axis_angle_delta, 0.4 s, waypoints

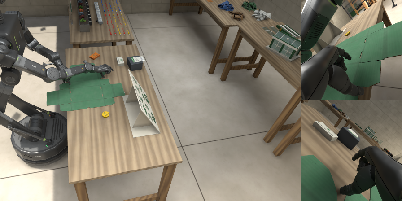R 654 73 36, 42 17 -89, 82 34 45, 54, tips 15 0 125, 15 95 126, 6 43 75, -10 40 66, -21 39 60. L 324 -12 33, 21 -30 -93, -54 76 -36, 56, tips 15 2 125, 15 -95 126, 6 -44 75, -10 -40 66, -22 -39 60. Base. Camera 597 -1570 1324, 20 69 -70, 98 -19 9

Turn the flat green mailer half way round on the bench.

right position: -1.6 -5.9 -0.3; rotation: -0.64 0.02 -0.77 0.1; gripper: 5.6; thumb: 0.0 -0.3 -0.1; index: 0.0 0.0 0.0; middle: 0.0 0.0 0.0; ring: 0.0 0.0 0.0; little: 0.0 0.0 0.0
left position: 2.3 4.6 -0.3; rotation: -0.41 -0.82 0.39 0.1; gripper: 5.7; thumb: 0.0 0.0 0.0; index: 0.0 -0.1 0.0; middle: 0.1 0.0 0.0; ring: 0.0 -0.1 0.1; little: 0.0 0.0 0.0
base: 0.0 0.0 0.0
